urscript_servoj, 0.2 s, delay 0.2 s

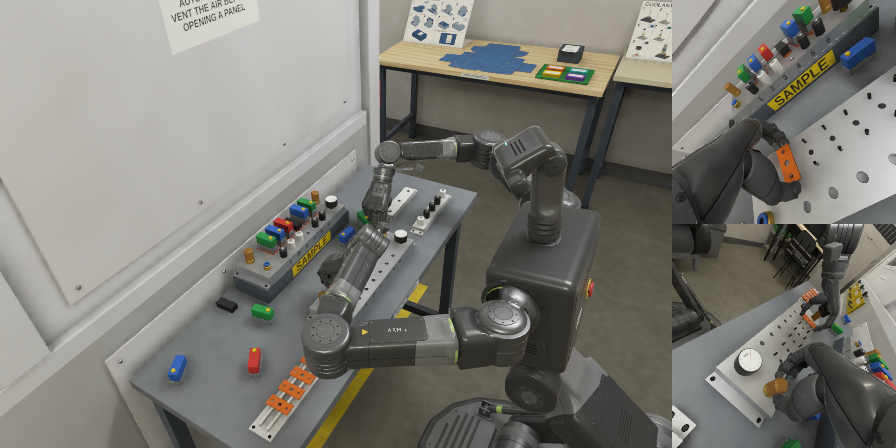R joints 100 45 -89 84 124 -76 -64, 507 -163 70, 0 -1 -100, -18 98 -1, 16, tips 13 30 124, 24 63 126, 6 60 125, -10 43 56, -22 41 51. L joints 95 38 -86 118 54 -88 80, 492 101 49, -1 2 -100, -100 0 1, 54, tips 15 -13 125, 24 -81 125, 6 -81 126, -10 -42 56, -22 -41 51. Torso joints 212. Base. Camera -56 893 970, 46 -66 -60, -84 -53 -6
servoj([1.7467, 0.7803, -1.5529, 1.4732, 2.1652, -1.3217, -1.1184]) # right
rq_move(212) # right
set_thumb([0.013, 0.030, 0.124]) # right
set_index([0.024, 0.063, 0.126]) # right
set_middle([0.006, 0.060, 0.125]) # right
set_ring([-0.010, 0.043, 0.056]) # right
set_little([-0.022, 0.041, 0.051]) # right
servoj([1.6646, 0.6554, -1.5012, 2.0595, 0.9460, -1.5305, 1.3940]) # left
rq_move(113) # left
set_thumb([0.015, -0.013, 0.125]) # left
set_index([0.024, -0.081, 0.125]) # left
set_middle([0.006, -0.081, 0.126]) # left
set_ring([-0.010, -0.042, 0.056]) # left
set_little([-0.022, -0.041, 0.051]) # left
set_torso([0.212])
set_base([0.000, 0.000, 0.0000])

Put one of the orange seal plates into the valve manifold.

servoj([1.9021, 0.9579, -1.7457, 1.8545, 1.7400, -0.8877, -0.0951]) # right
rq_move(251) # right
set_thumb([0.020, 0.044, 0.120]) # right
set_index([0.023, 0.053, 0.123]) # right
set_middle([0.006, 0.054, 0.122]) # right
set_little([-0.021, 0.041, 0.051]) # right
servoj([1.6713, 0.6549, -1.5243, 2.0607, 0.9397, -1.5177, 1.4069]) # left
rq_move(153) # left
set_thumb([0.015, -0.024, 0.124]) # left
set_index([0.024, -0.077, 0.125]) # left
set_middle([0.006, -0.075, 0.125]) # left
set_little([-0.021, -0.041, 0.051]) # left
set_base([0.000, 0.000, -0.0006])
